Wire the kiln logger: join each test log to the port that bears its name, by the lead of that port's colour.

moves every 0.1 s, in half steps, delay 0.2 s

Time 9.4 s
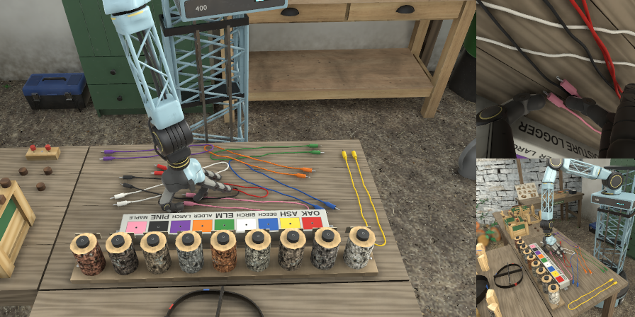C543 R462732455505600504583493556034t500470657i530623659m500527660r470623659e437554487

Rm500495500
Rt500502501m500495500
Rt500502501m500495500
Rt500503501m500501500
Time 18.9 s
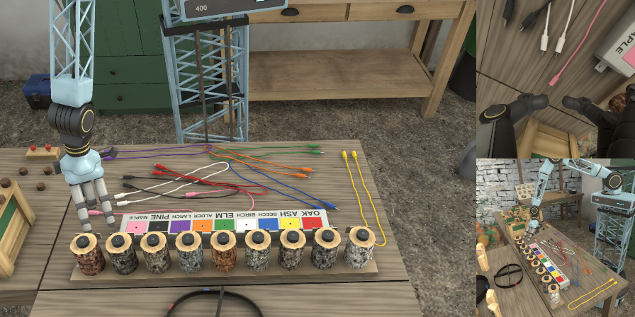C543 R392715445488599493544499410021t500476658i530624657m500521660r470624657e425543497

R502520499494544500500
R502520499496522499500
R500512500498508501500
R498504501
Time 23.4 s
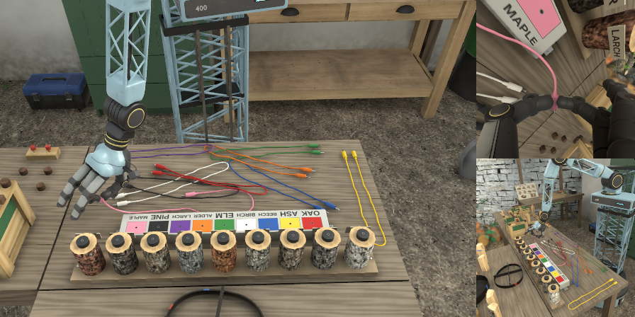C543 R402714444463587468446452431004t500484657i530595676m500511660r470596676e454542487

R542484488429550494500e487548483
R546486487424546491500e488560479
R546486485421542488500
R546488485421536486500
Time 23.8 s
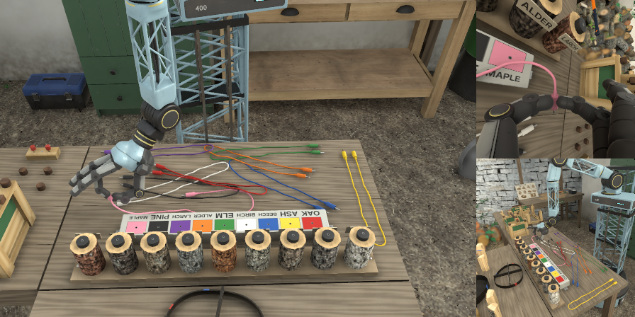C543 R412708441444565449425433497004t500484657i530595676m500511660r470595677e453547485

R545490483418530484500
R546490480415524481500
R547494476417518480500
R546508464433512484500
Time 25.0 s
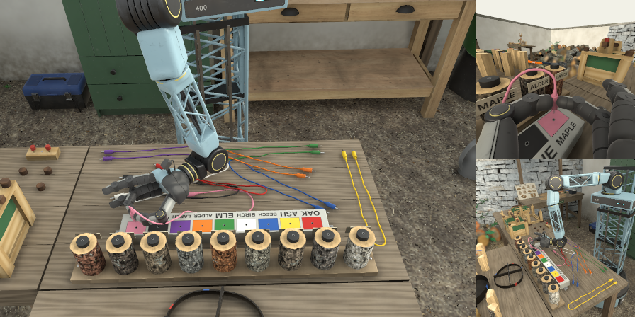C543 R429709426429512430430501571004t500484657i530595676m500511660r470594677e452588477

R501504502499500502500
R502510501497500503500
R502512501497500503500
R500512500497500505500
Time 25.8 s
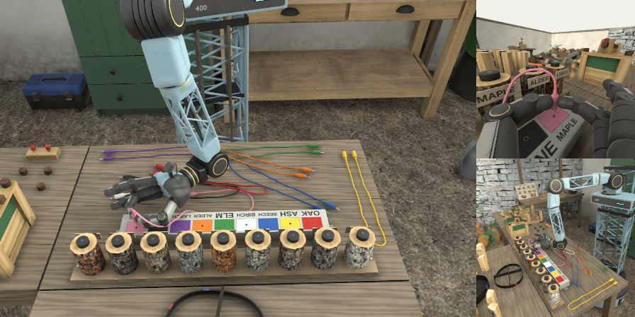C543 R430712426429507430430500571004t500484657i530595676m500511660r470594677e453593476

R497510497
R497508497
R499506498
R501506502
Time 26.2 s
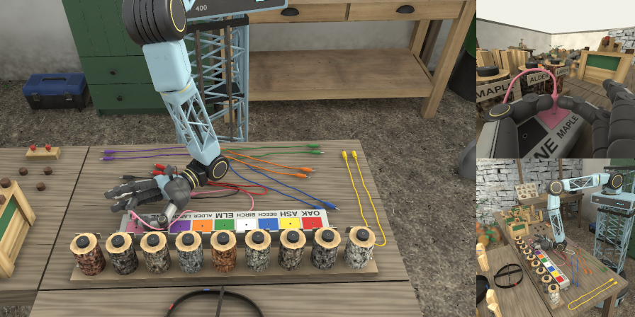C543 R429714426429507430430500571004t500484657i530595676m500511660r470594677e453596476

R502508501
R502510501
R502512501
R502514501
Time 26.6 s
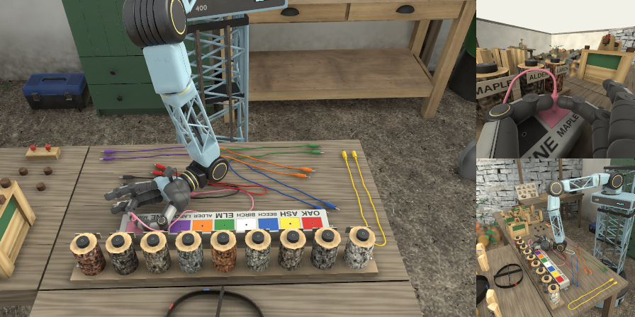C543 R429715426429507430430500571004t500484657i530595676m500511660r470594677e454597476

R502516501
R502520501
R502522501
R503526503
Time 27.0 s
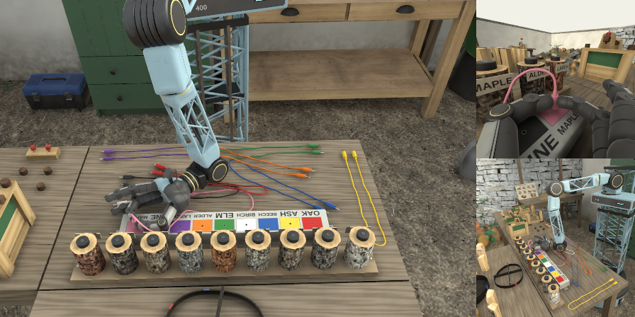C543 R429716426429508430430500571004t500484657i530595676m500511660r470594677e453598476

R500500500499500502500
R502498501498500507500
R502498499t500521486m500467474
hold
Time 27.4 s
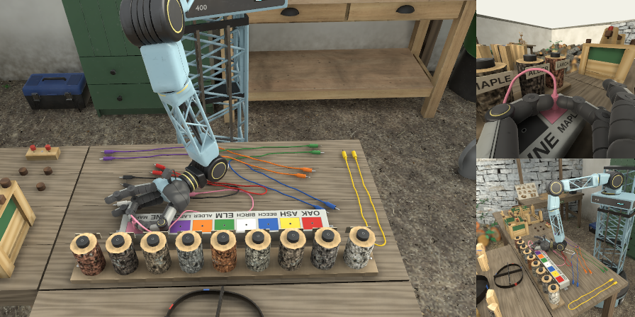C543 R429718426430512430429502571004t500484658i530595676m500511660r470594677e452596476

hold
hold
R502498501496502507500
hold
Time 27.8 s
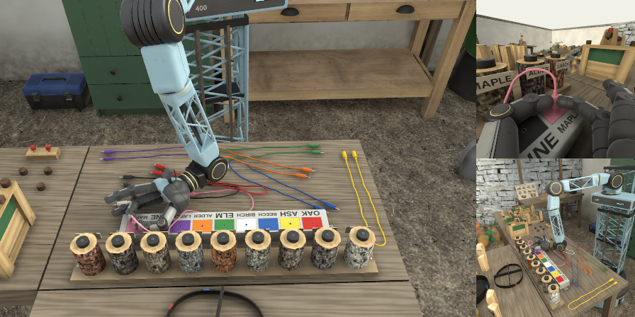C543 R429718426430511430429501571003t500485658i530595676m500511661r470594677e452597476

R502498501
hold
R502498501
hold
R500500500500500500500
hold
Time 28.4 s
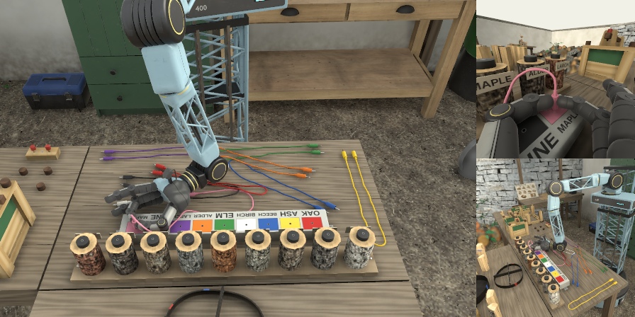C543 R429717426430510430429501571003t500485658i530595676m500511661r470594677e453597476

hold
hold
hold
R502498501497500505500t500516489i500505498m500473480r500506497
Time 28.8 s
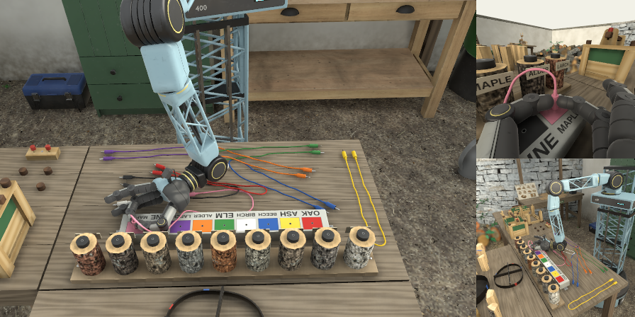C543 R429717426430511430429501571003t500485658i530595676m500511661r470594677e452597476

R503498503496502507500t500504496i500518490m500490492r500517491
Rt500494501i500522487m500507499r500523486
R502498501t500491501i500524484m500511499
Rt500491501m500512500r500513490
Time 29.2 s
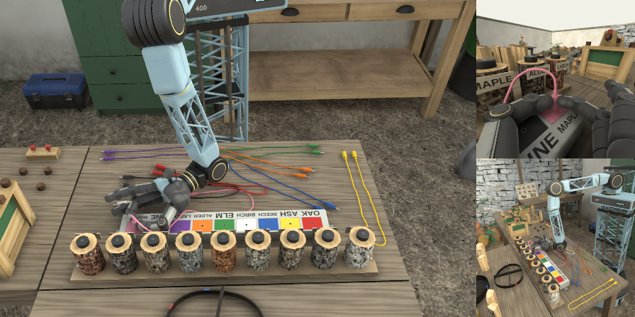C543 R429717426429509430429501571004t500484658i530601673m500511661r470601674e453598476

Rt500494500m500507501r500510492
Rt500498500m500502501
hold
Rt500501500m500499500
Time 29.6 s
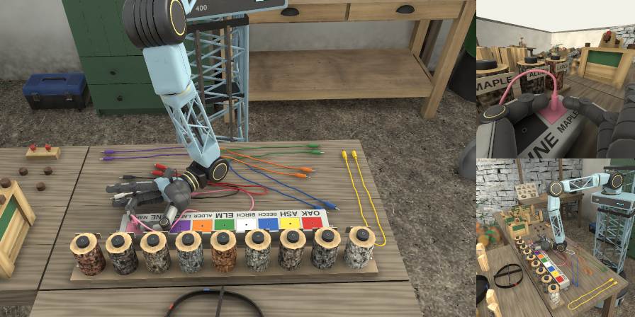C543 R429717426429508430430501571023t500476658i530624658m500522660r470621660e453598476

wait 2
R502502501
R512498511
R524494524
R541486548506500505500
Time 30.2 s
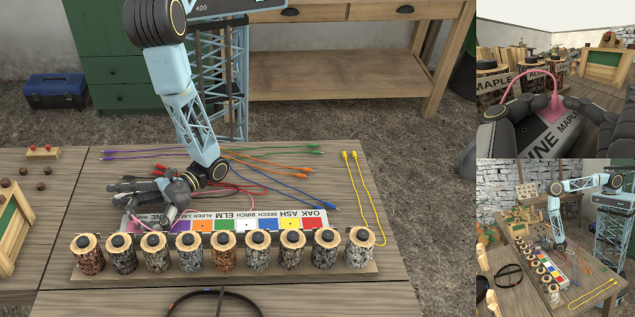C543 R429717426429508430430501571022t500476658i530624657m500522660r470625657e453598476

R554478572516500504500
R539474578537498506500
R511476572563496509500
R484480561580492510500
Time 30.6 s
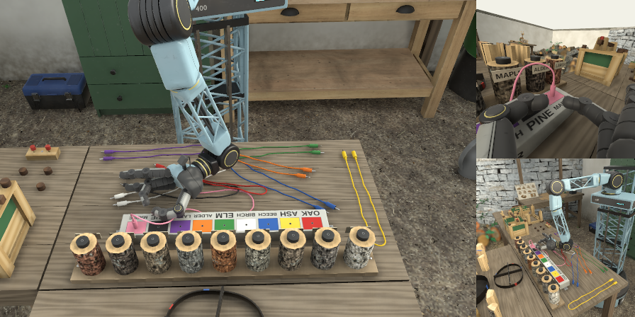C543 R438714436429511430429495571022t500476658i530624657m500522660r470625657e457595475

R472482554583486507500
R464484548583480505500
R459486545582474501500
R456488542579470498500
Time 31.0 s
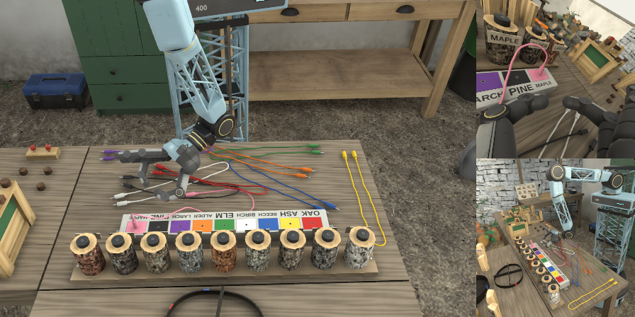C543 R436710451433545440426453548022t500476658i530624657m500522660r470625657e456571478

R455488538574468495500
R458490533569464493500
R459492531561464488500
R461494530557464488500
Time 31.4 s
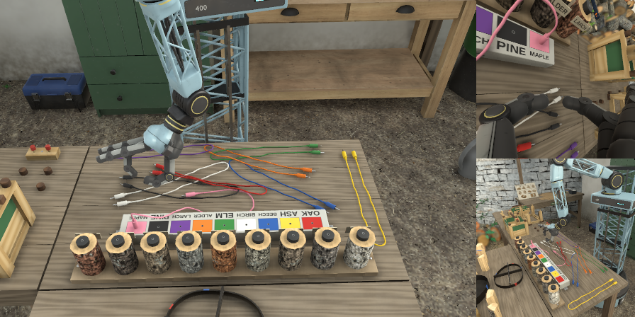C543 R427709460446573459420440498022t500476658i530624657m500522660r470625657e451546486

R463498530552462485500
R466500527547462484500
R462508528543462483500
R462526526540462480500
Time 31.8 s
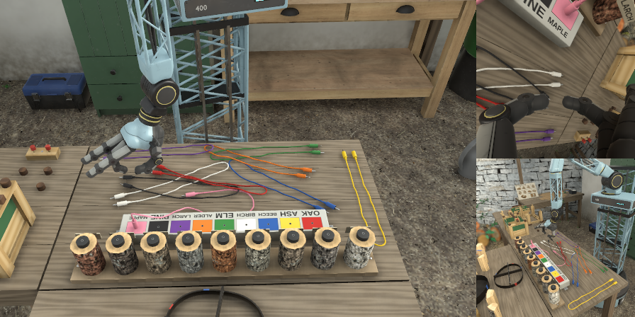C543 R419709467462590478423457454022t500476658i530624657m500522660r470625657e451532493

R466542525534468482500
R479542514520482490500
R495532506
R501516502
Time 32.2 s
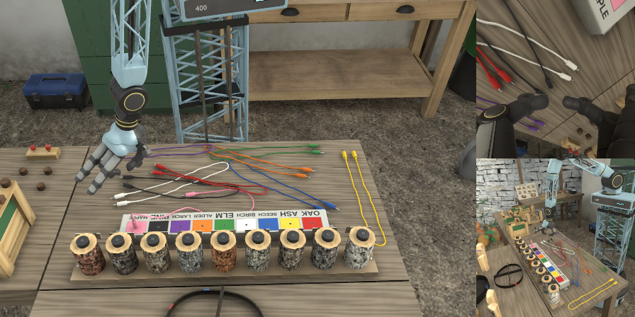C543 R412715473478597496434482427022t500476658i530624657m500522660r470625657e455535491

hold
R500500500
hold
R502502499500498500500
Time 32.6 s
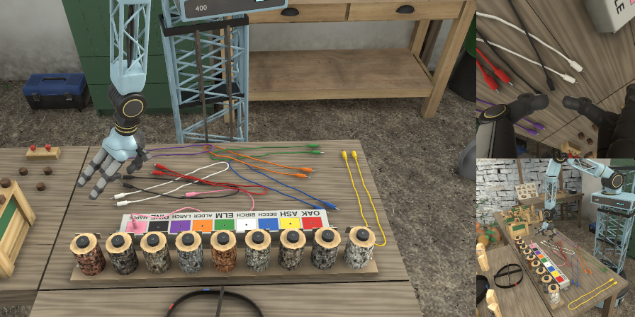C543 R412718473478598497435483426022t500476658i530624657m500522660r470625657e454539489

R502512501502494499500
R502526501503488497500
R504540501507478494500
R503546503508476493500
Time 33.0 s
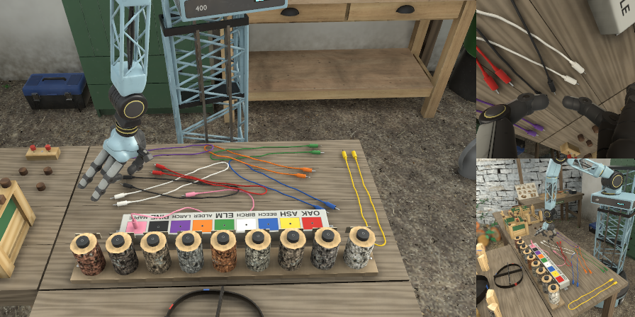C543 R413719473478598497436483425022t500476658i530624657m500522660r470625657e454540488

R502544501
R502536501
R500524500
R500514500
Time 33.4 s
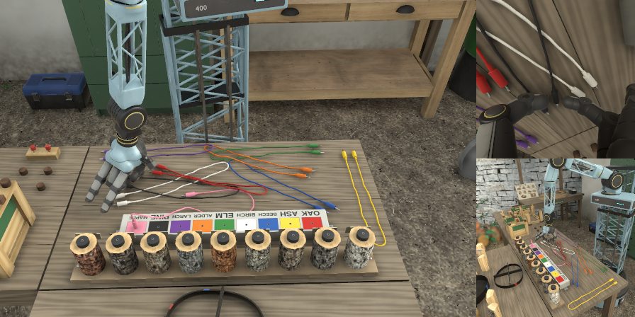C543 R413729473482598499446489416022t500476658i530624657m500522660r470625657e449548486

hold
hold
Rt500502500m500497500
R502504499498498501500t500504500m500495500
Rm500495500
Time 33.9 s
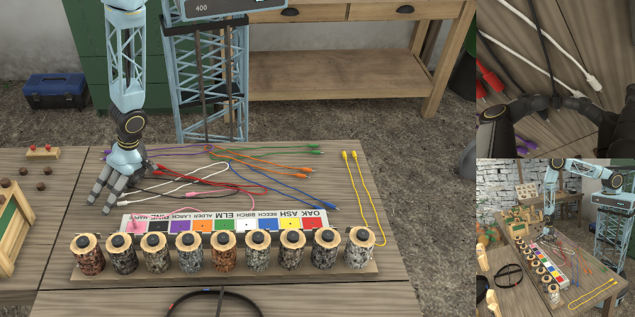C543 R413732474482598499446490416022t500477657i530624657m500522660r470625657e448550485

Rt500504501m500495500
Rm500495500
Rt500503500m500495500
Rt500504500m500495500
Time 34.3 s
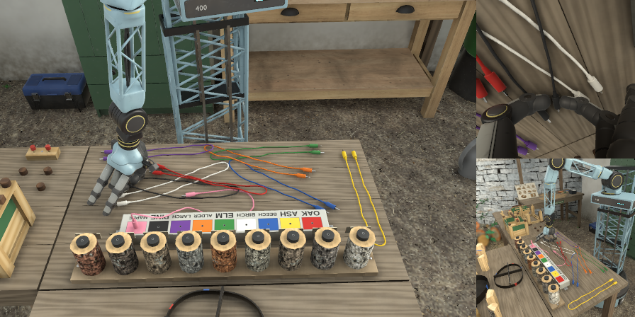C543 R414732474483598499447490416013t500480657i530624657m500516660r470625657e447550485

Rm500498500
Rt500501499m500496498
Rt500509495i500495504m500483490r500497503
Rt500517490i500493506m500472481r500493506
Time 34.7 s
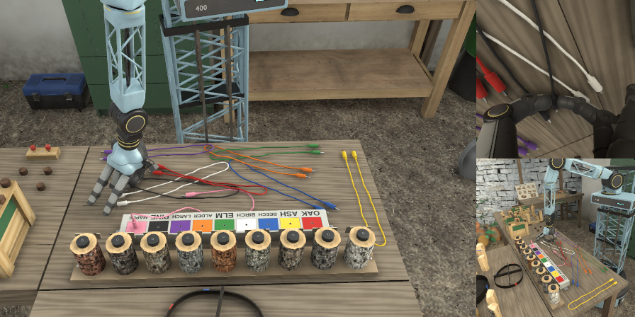C543 R414732474483598499447490416008t500482658i530624657m500513661r470625657e447550485

Rt500520488i500493506m500469477r500491508
Ri500492506m500470477r500492506
R498502499t500520488i500492506m500469476r500492506
Ri500492506r500492506
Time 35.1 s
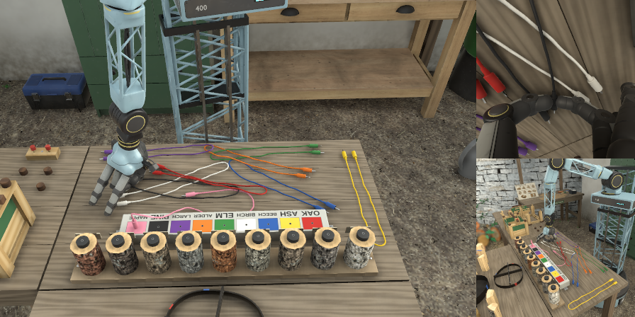C543 R414732474482598498447489416004t500483656i530618663m500510660r470618663e447550485

Rt500520488i500492505r500492505
Ri500492505m500468476r500493505
Rt500520488i500492505r500496502
Ri500492505r500496502
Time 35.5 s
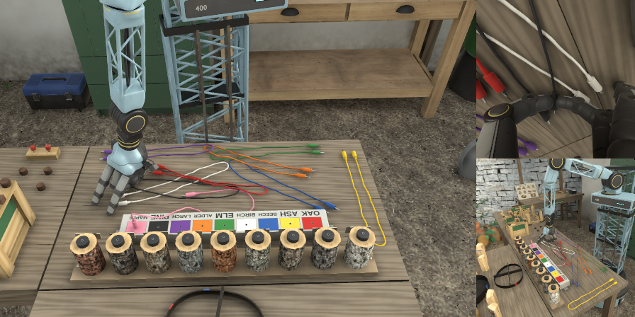C543 R414732474483598498447489416004t500483657i530608670m500511660r470608670e446550485

Ri500493504m500468475r500500499
R500490500i500495503
R500472500
R508448491493512504500
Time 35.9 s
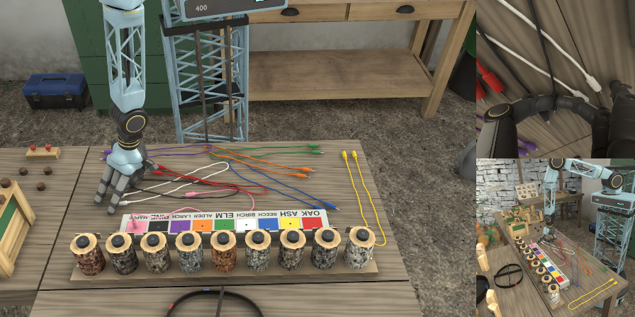C543 R413732473482598498447488416004t500484657i530604672m500510660r470600675e446550486

R522428481479528512500
R531430472468540518500
R537452468458548521500e503466516
R536470465453550518500e487496506
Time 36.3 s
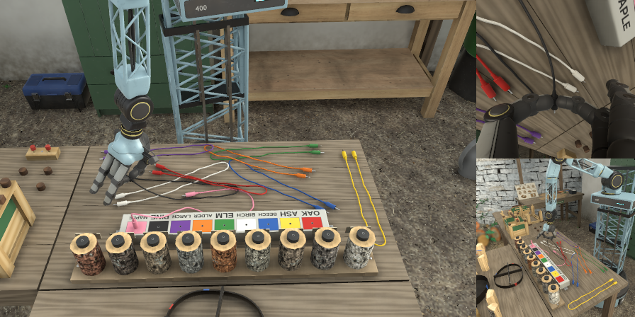C543 R416720470476597490437477426004t500484657i530601674m500511661r470601674e449541489

R537476464448548515500
R539478464445546512500
R541482461440546509500
R542484457435544506500
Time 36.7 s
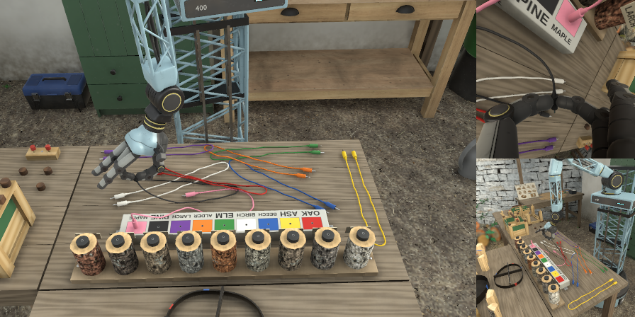C543 R422713463459587473422451460004t500484657i530601674m500511661r470601674e448537491

R543486456428542504500
R547486453423538501500
R548488451418534499500
R548490449415530495500
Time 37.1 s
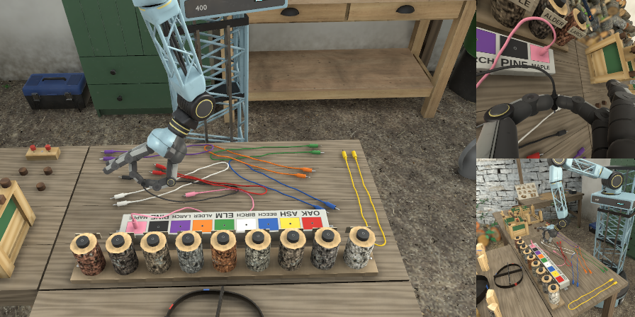C543 R432708453441564451421442520004t500484657i530601674m500511661r470601674e448548486

R546492449414524492500
R546494443412516490500
R541506434424510491500
R530522423446504493500
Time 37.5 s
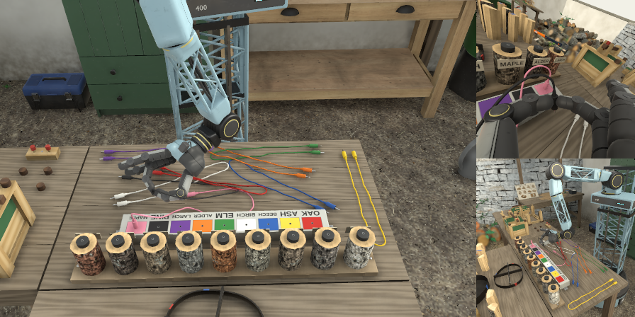C543 R441704441431532435428473564004t500484657i530601674m500511661r470601674e454569478

R512532434470502496500
R497534461487500500500
R491524484
R494512495
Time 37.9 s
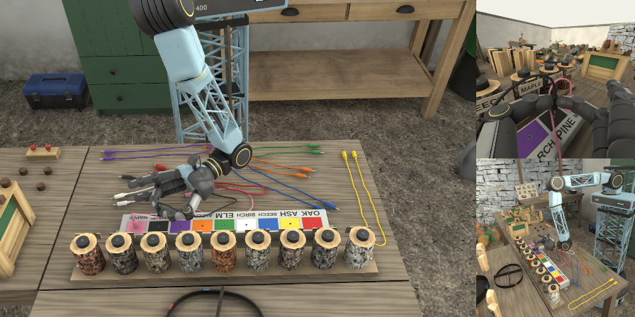C543 R446708428429513431430499572004t500484657i530601674m500511661r470601674e459588475

R498504499500498500500
hold
R500500500
hold
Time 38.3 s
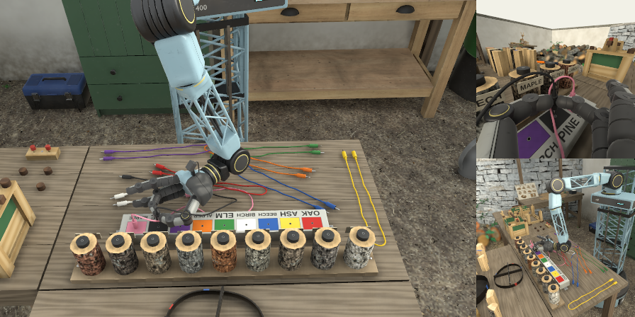C543 R445711426429512430430500571004t500484657i530601674m500511661r470601674e459592475

hold
R500502500499500502500
R498504501497500503500
R499504502497500503500
R499504502495500506500
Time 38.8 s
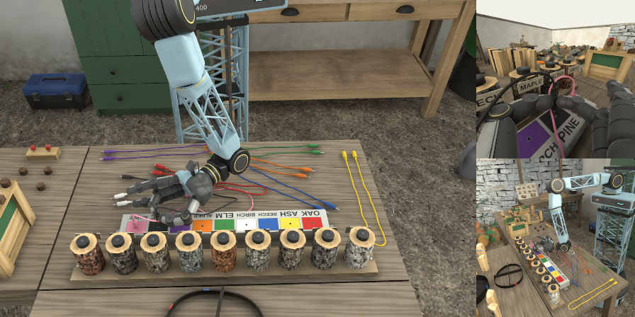C543 R445711426429511430430500571004t500484657i530601674m500511661r470601674e459593475

R500506500
R500510500
R498508499
R497510497
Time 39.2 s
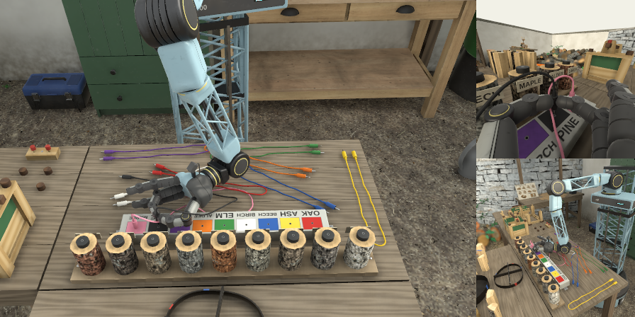C543 R445712426429507430430500571004t500484657i530601674m500511661r470601674e461596475

R497510497
R498508499
R501506502
R501508502
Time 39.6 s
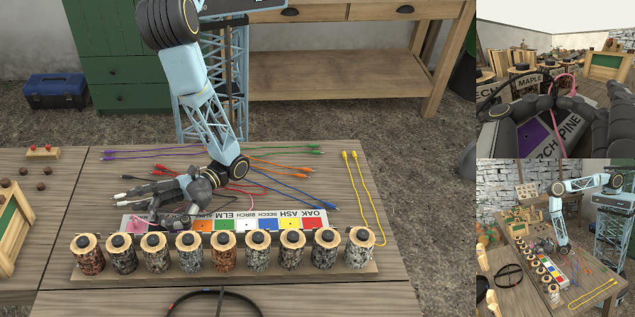C543 R444714426429507430430500571004t500484657i530601674m500511661r470601674e461598475

R501510502
hold
R500504500t500521487m500467474
hold
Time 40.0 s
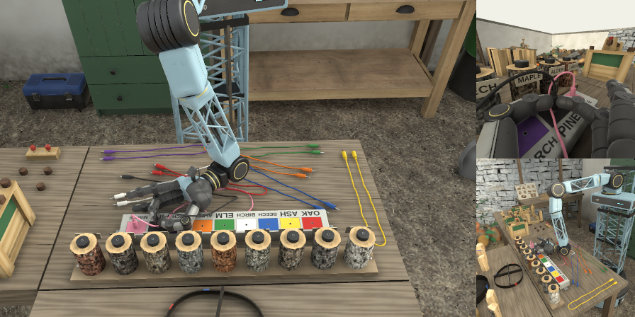C543 R444715426429507430430500571004t500484657i530601674m500511661r470601674e461599475

hold
hold
R500506500
R500510500
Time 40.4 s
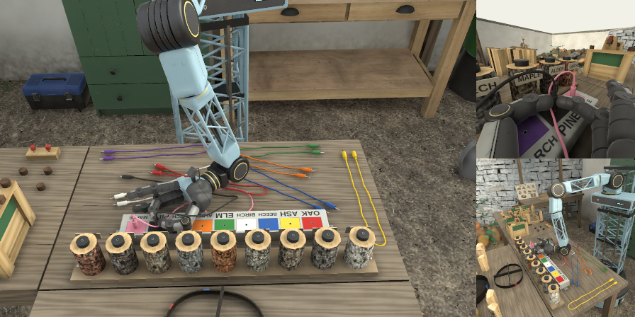C543 R444716426429507430430500571003t500484657i530601674m500511661r470601674e461600475

R500514500
R500518500
R502522499
R502524499
